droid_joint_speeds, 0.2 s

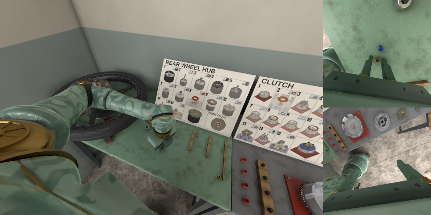R joints 30 137 -22 114 160 -93 29, 314 -477 341, 1 1 -100, 1 -100 -1, 110. L joints 68 51 -85 125 -149 104 120, 365 195 18, -1 0 -100, 98 -22 -1, 26. Torso joints 293. Base. Head 35 45. Camera 151 46 531, 58 41 -71, 57 -82 0

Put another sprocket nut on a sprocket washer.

[0.00, 0.00, 0.00, 0.00, 0.00, 0.00, 0.00, 0.00, -0.04, -0.02, -0.01, -0.05, -0.01, -0.03, 0.00, 0.82, 0.000, 0.000, 0.000, 0.00, 0.00, 0.00]
